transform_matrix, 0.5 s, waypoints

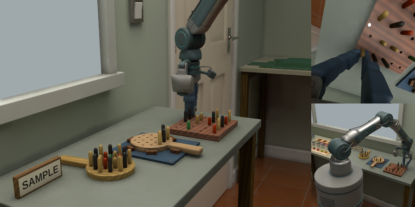R 603 -348 855, 0 0 -100, -4 100 0, 8. Base. Camera 235 839 1200, 37 -90 -25, -93 -38 -2
matrix: -0.999 -0.040 -0.001 0.603 -0.040 0.999 -0.004 -0.348 0.001 -0.004 -1.000 0.855; gripper: 0.008
base: 0.000 0.000 0.000

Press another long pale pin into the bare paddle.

matrix: -0.999 -0.053 -0.001 0.604 -0.053 0.999 -0.004 -0.343 0.001 -0.004 -1.000 0.905; gripper: 0.000
